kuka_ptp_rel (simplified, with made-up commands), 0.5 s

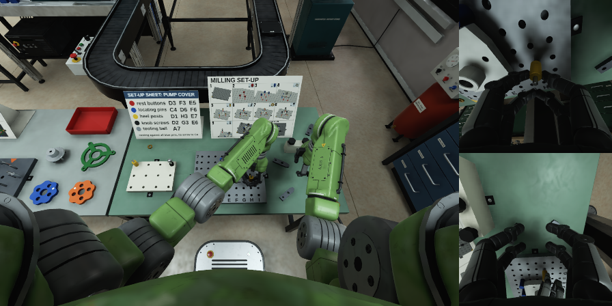R joints 16 -30 76 58 133 130 -61, 436 -297 121, 0 0 -100, -100 4 0, 34, tips 18 -25 147, 18 25 147, -18 25 146, -18 -26 146. L joints -38 13 47 28 137 134 -120, 397 -89 67, -32 11 -94, -33 -94 0, 13, tips 18 14 146, 18 -15 146, -18 -4 146, -18 7 146. Torso joints 837. Base. Head 0 60. Camera 100 -2 817, 50 0 -87, 0 -100 0

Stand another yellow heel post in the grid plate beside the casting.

R: GRIP(34.1)
L: PTP_REL {A1 -0.01, A2 0.25, A3 -0.59, A4 0.08, A5 0.33, A6 -0.48, A7 0.30}
L: GRIP(0.6)
